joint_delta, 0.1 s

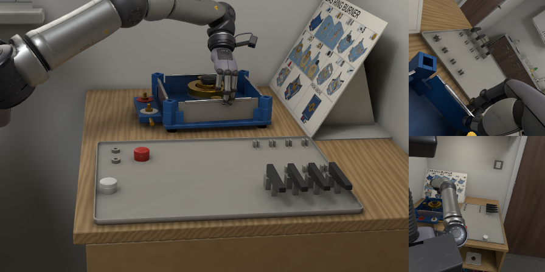R joints 121 9 20 51 -52 -104 129, 555 -248 73, -10 -4 -99, -48 -87 8, 2, tips 12 31 104, 20 46 106, 5 46 105, -8 36 47. Torso joints 669. Base. Camera -393 -1390 549, 57 74 -36, 79 -61 2

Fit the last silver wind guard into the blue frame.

R497501499504501506503498t502512496i499494497m500494497r500500500 B500500500
